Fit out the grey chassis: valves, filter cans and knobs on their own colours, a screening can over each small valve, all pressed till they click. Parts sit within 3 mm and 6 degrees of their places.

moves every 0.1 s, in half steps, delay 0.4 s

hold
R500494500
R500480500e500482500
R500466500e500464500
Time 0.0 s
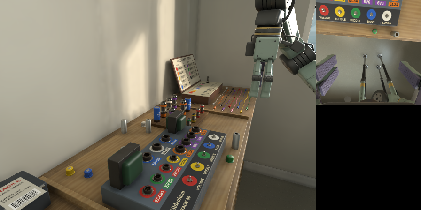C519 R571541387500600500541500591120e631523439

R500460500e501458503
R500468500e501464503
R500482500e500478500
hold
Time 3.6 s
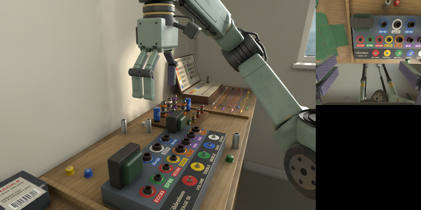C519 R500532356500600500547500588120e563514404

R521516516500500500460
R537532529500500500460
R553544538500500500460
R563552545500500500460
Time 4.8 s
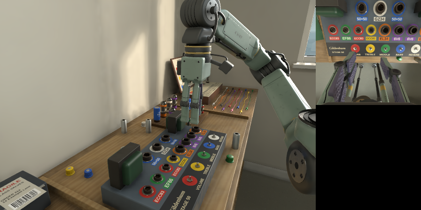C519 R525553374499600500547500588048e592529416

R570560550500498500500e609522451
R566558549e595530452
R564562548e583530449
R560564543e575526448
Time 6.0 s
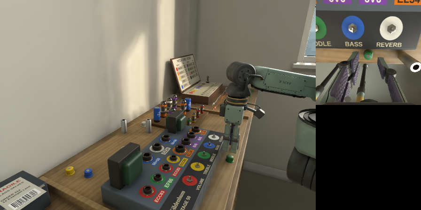C519 R562593401499600499546501589040e650551395

R501514498
R501528498
R501532498
R500530500
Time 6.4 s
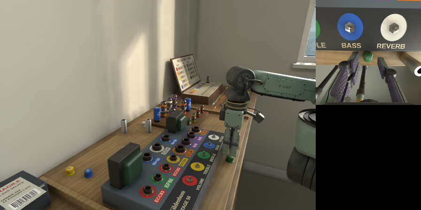C519 R562595401500600500546500589040e651553395

R500522500
R500512500
hold
hold
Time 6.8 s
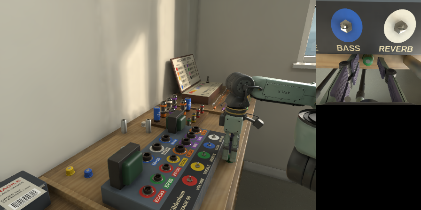C519 R562601401500600500546500589040e651556395

R500500500500500500460
hold
hold
hold
hold
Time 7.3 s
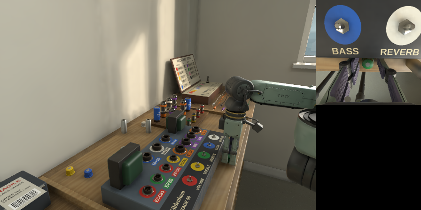C519 R562603401500600500546500589040e652558395

hold
hold
hold
R500496500
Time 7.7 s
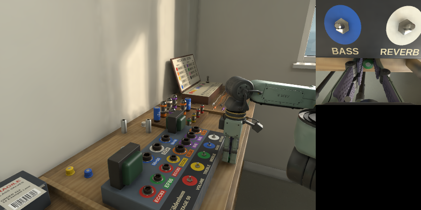C519 R562603401500600500546500589023e652558395

R500484500
R500468500
R496440498e491460500
R491416496e483446504
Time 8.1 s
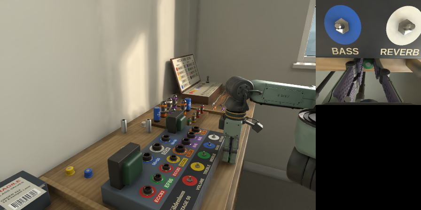C519 R562603401500600500546500589022e652558395

R477410488e471438511
R459414480
R435434469
R418460462
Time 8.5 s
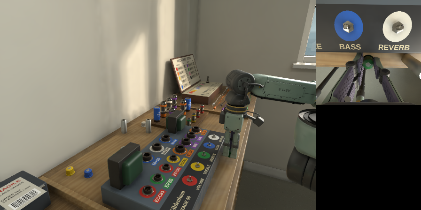C519 R562596401500600500546500589022e651553395

R415482461e418442532
R423500462e421468535
R445518472e436510542
R466534483e460524533
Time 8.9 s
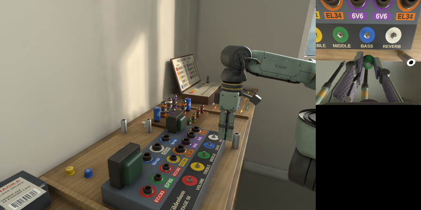C519 R553578397500600500546500589022e641539400

R485534494
R496528498
R500514500
R500504500
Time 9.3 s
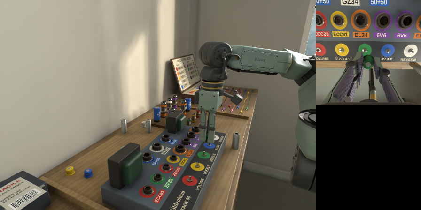C519 R537577389500600500546500589022e624533408

hold
hold
R502504501
R502510501
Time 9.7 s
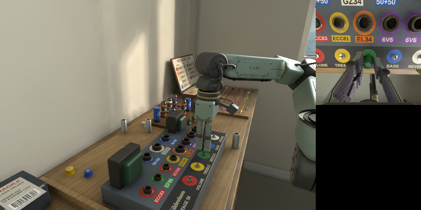C519 R535583388500600500546500589022e622536411

R502516501
R500518500
R500518500
R500520500
R500520500
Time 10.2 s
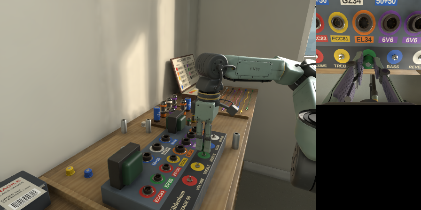C519 R536584388500600500546500589022e623536411

R500518500
R500518500
hold
hold
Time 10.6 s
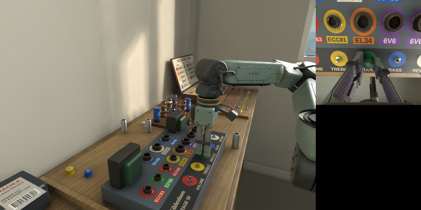C519 R536588388500600500546500589022e623538411

R500508500
R500500500
hold
R500498500500500500512
hold
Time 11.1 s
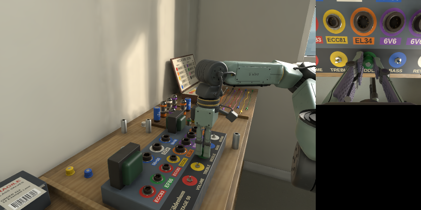C519 R536588388499600500546500589022e622538412

hold
hold
R500498500
R500484500
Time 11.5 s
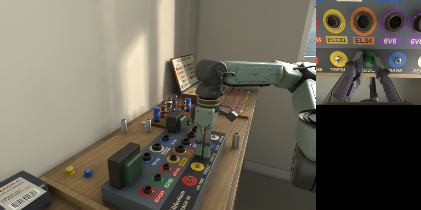C519 R536588388500600500546500589026e623539411

R497466501
R487450505e485470495
R468444512500500500506e468464499
R440458522e441468509
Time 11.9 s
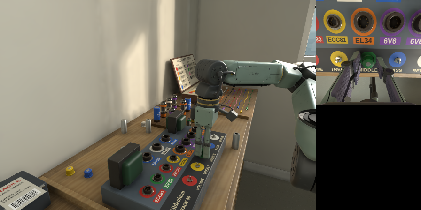C519 R536588388500600500546500589034e622538411

R416480533e418474517
R401500537
R398514538
R400518539e402520525
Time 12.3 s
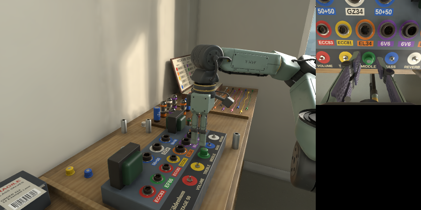C519 R531577390500600500546500589037e619533411

R397522540e397536525
R397524540502500501500e401530516
R395526539
R401530537
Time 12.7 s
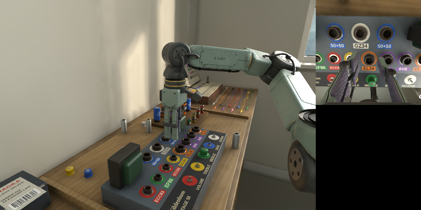C519 R509577398500600499546500589040e600530415

R408540536
R432552527
R461556515
R482546507
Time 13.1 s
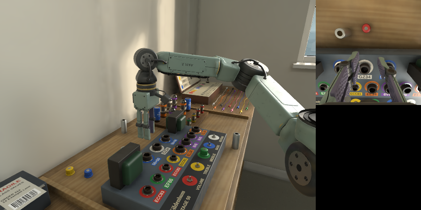C519 R487582407501600499546500589040e577535419

R495532502
R500518500
hold
hold
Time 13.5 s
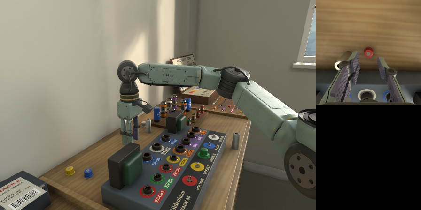C519 R474592412501600500546500589040e564541419

hold
R502514501
R501528503
R501534503
R500530500
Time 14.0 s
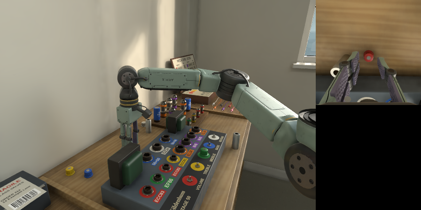C519 R474596412500600500547500589040e564544419

R500520500
R500512500
hold
hold
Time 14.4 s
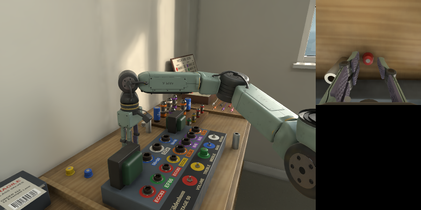C519 R474600412500600500547500589040e564546420

R500500500500500500460
hold
hold
hold
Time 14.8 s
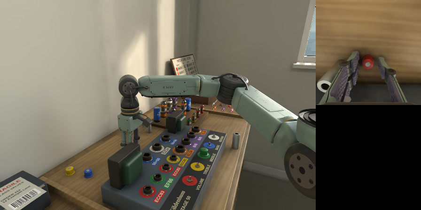C519 R474603412500600500547500589040e564547420

hold
hold
hold
hold
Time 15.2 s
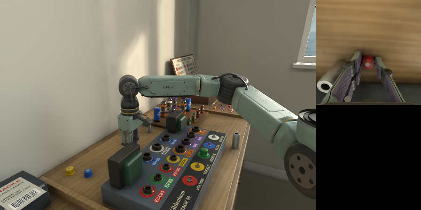C519 R474603412500600500547500589025e564547420

R500498500
R500484500
R501466498
R506442492
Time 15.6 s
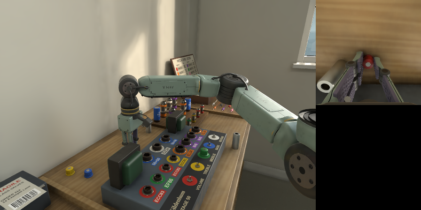C519 R474603412500600500547500589022e564547420

R514422482
R531418463
R546428446
R557444433
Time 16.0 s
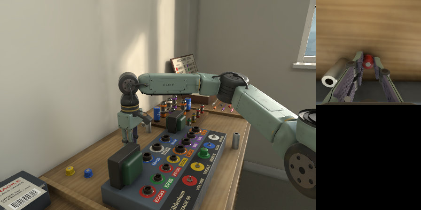C519 R474600412500600500547500589022e564546420

R565458426e546466494
R567472422e546472494
R568482420e542478494
R568488419e540482493
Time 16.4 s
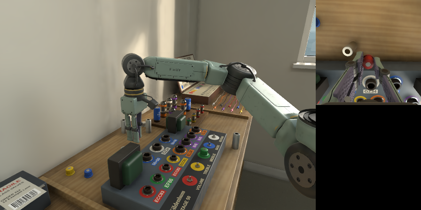C519 R480583405499600501547500589022e569537418

R568490419e535484494
R568492419e523504503
R569496417e513518510
R567506422
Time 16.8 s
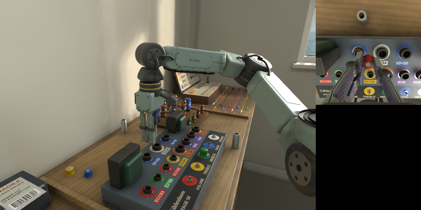C519 R495576388499600501546499589022e579530417

R557514433
R541526450
R524536469
R510534487
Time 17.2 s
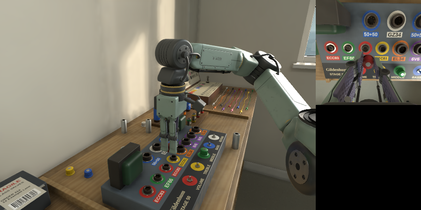C519 R510574370499600501546499589022e585530417

R504528495
R501516498
hold
hold
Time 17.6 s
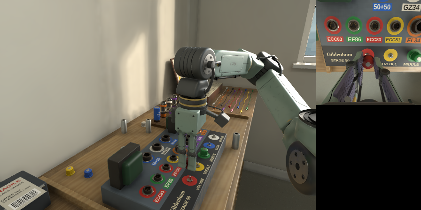C519 R519579359500600501546499589022e587531417

R499504502
R499510502
R500516500
R500518500
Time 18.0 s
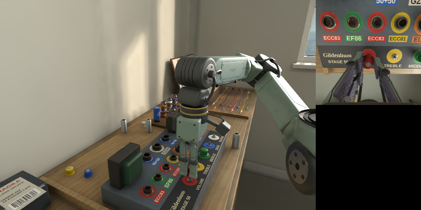C519 R520583358500600500547500589022e587532418

R500518500
R500518500
R500520500
R500518500
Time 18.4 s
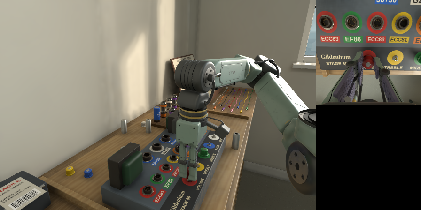C519 R520586358500600500547500589022e587533418

R500520500
R500520500e503500499
hold
hold
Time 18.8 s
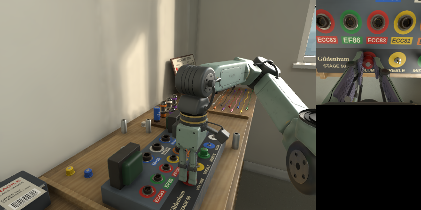C519 R520588358500600500547500589022e586534419

R500510500
R500502500
R500500500
R500500500500500500512
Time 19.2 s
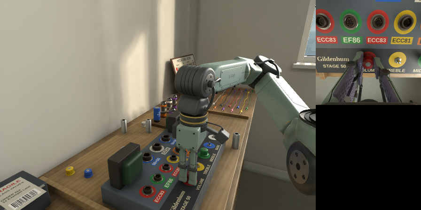C519 R520588358500600500547500588022e587534418

hold
hold
hold
R500496500
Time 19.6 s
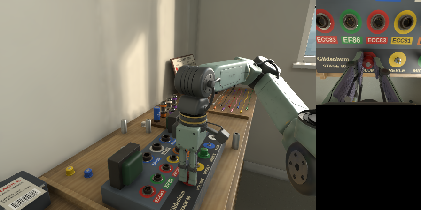C519 R520588358500600500547500588022e587534418

R500484500
R497466501
R485444504
R470428509500500500506
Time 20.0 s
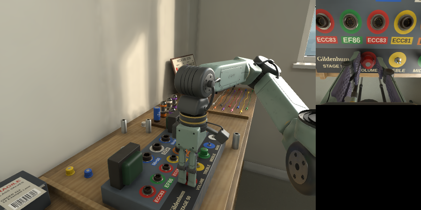C519 R520588358500600500547500589034e587534418

R445432515e463468484
R423442521e447468481
R408460525e432484486
R398474528e413514495
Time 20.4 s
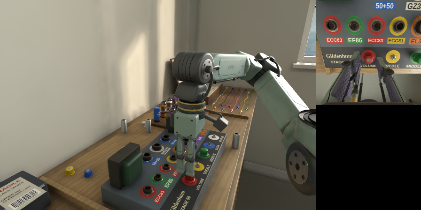C519 R517579359500600500547500589034e586531417

R398488530e413524495
R398498528e423512486
R398500528e428504480
R398502530e430504476
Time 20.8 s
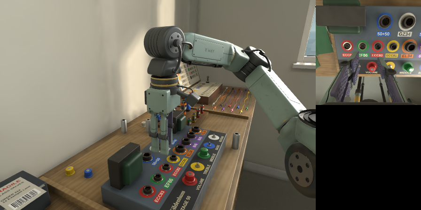C519 R500567364500600500547500588040e575526414

R395502531
R398502530
R398504530
R398506530
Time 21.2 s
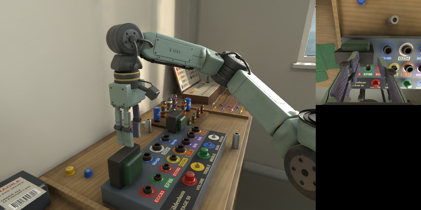C519 R478566370501600500547500588040e556529411

R396512529
R400522528e425512441
R405540528e429518438
R415556524
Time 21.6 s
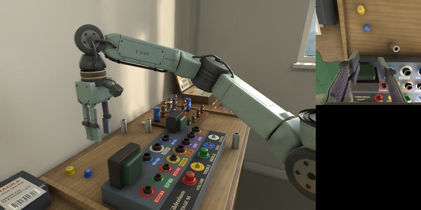C519 R455566377501600500547500588040e539531404

R436576518
R460588511
R479584508
R492570503
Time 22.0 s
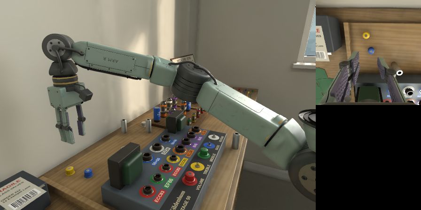C519 R434572383501600499547500588040e522534391

R500550500
R501530498
R500516500
hold
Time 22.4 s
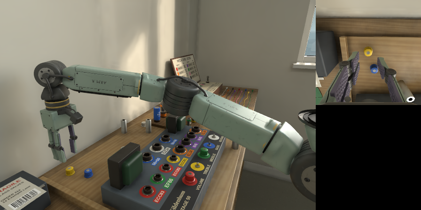C519 R426590385501600500547500588040e515544387

hold
hold
R499514502
R499528502
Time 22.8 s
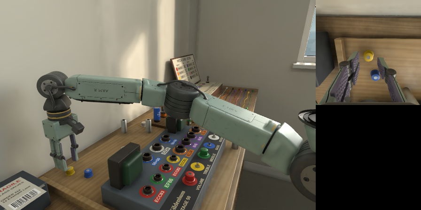C519 R426596385500600500547500588040e516547389

R501534503
R499530502
R500522500
R501512498
hold
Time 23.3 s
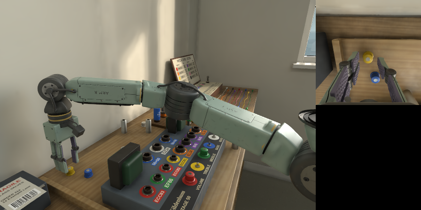C519 R426599385500600500547500588040e516548390

hold
R500500500500500500461
hold
hold
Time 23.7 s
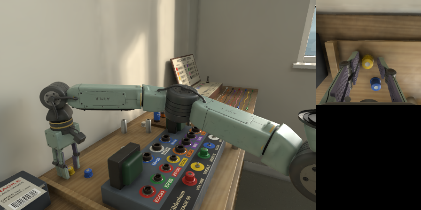C519 R426604385500600500547500588040e516551391

hold
hold
hold
hold
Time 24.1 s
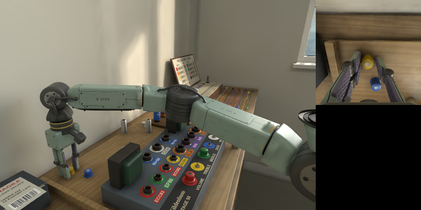C519 R427604385500600500547500588029e516551391

hold
R500496500
R500484500
R498468499
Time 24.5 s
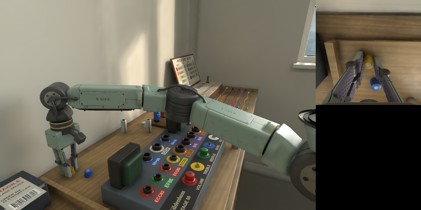C519 R427604385500600500547500588022e516551391

R500440500
R503418499
R514406497
R529404498
